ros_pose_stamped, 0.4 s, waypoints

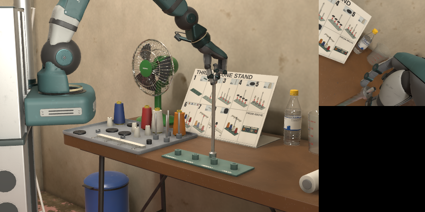R 561 119 1025, 0 0 -100, 98 20 0, 3, tips 2 33 124, 29 57 126, 7 45 68. Base. Camera 114 -1384 1233, 17 97 -19, 99 -17 0
pose: {position: {x: 0.5609, y: 0.1188, z: 1.0252}, orientation: {x: 0.631, y: 0.776, z: -0.001, w: 0.000}}
gripper: {position: 0.0033}
thumb: {thumb_x: 0.0020, thumb_y: 0.0329, thumb_z: 0.1245}
index: {index_x: 0.0293, index_y: 0.0574, index_z: 0.1255}
middle: {middle_x: 0.0067, middle_y: 0.0448, middle_z: 0.0675}
base: {forward: 0.0000, left: 0.0000, turn_left: 0.000}

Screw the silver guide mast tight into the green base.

pose: {position: {x: 0.5609, y: 0.1187, z: 1.0252}, orientation: {x: 0.631, y: 0.776, z: -0.001, w: 0.000}}
gripper: {position: 0.0000}
thumb: {thumb_x: 0.0173, thumb_y: 0.0445, thumb_z: 0.1229}
index: {index_x: 0.0218, index_y: 0.0427, index_z: 0.1206}
middle: {middle_x: 0.0067, middle_y: 0.0448, middle_z: 0.0682}
base: {forward: 0.0000, left: 0.0000, turn_left: -0.001}
